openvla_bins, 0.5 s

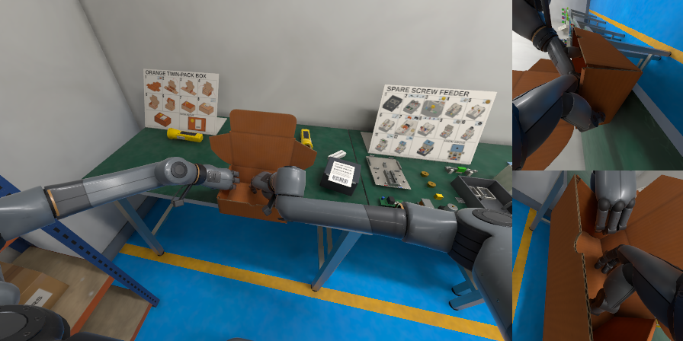R 30 91 684, 14 57 81, -69 -54 49, 69, tips 15 3 123, 27 88 125, 6 89 124, -16 90 121. L -104 47 690, 9 11 99, -99 -8 9, 4, tips 18 -37 122, 24 -57 123, 6 -58 124, -14 -60 120. Base. Head 9 43. Camera 1354, 0 -73 -68

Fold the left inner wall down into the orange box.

128 128 128 128 128 128 181 128 128 128 128 128 128 128 128 128 128 128 128 128 136 135 130 123 135 0 125 137 133 129 122 130 128 125 129 128 127 129 128 128 128 128 128
